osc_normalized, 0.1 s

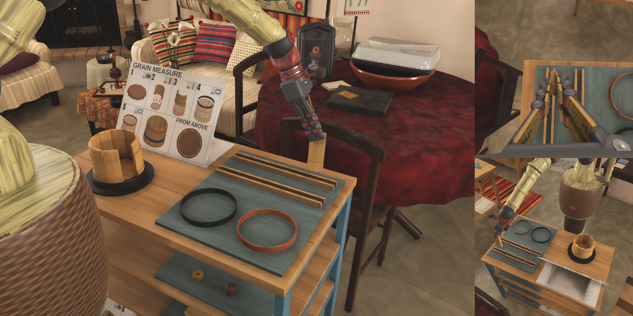R 768 -353 195, 6 -45 -89, -100 -9 -2, 9. Base. Camera -274 -741 766, 72 46 -51, 53 -85 -1

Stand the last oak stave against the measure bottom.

[-0.089, 0.121, 0.000, 0.000, -0.009, 0.082, 1.00, 0.000, 0.000, 0.000]
